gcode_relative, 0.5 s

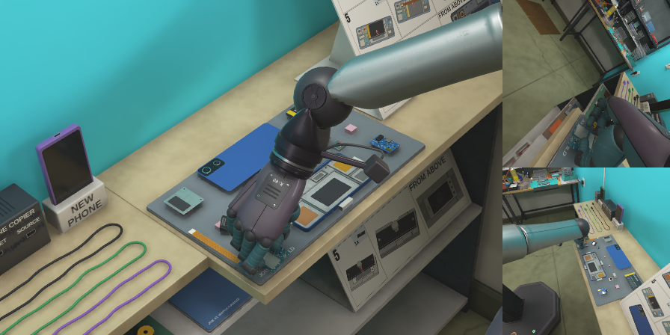R 536 64 14, 21 4 -98, -27 96 -2, 9, tips 18 29 107, 18 64 108, 7 43 74, -10 40 66, -22 39 60. Camera -85 541 834, 61 -46 -64, -64 -76 -6

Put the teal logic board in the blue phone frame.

G91 G1 X-0.1 Y-0.1 Z-1.5 A-0.1 B0.1 C-0.1 S2.6
M100 (thumb) 0.0 4.8 0.5
M100 (index) 1.0 -4.8 0.0
